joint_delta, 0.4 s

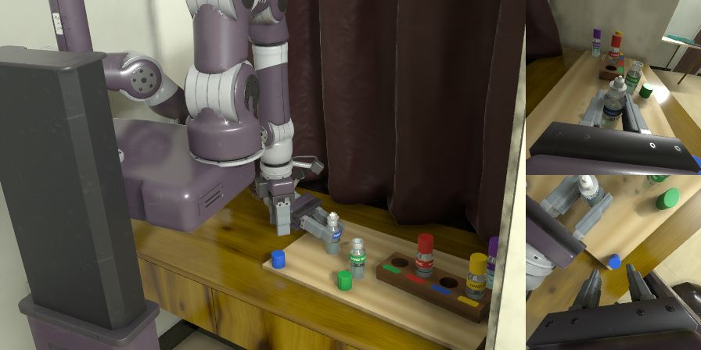R joints -5 9 81 91 -61 0 -66, 274 -171 118, -1 -1 -100, -74 -67 1, 46. L joints -34 100 26 23 -81 -67 -148, 365 -263 67, -24 -93 -26, -97 25 0, 33. Torso joints 828. Base. Camera -734 -704 770, 79 44 -42, 46 -88 -6

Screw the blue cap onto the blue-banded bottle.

R479506618375444496445500 L500500500500499501501497 B500500500
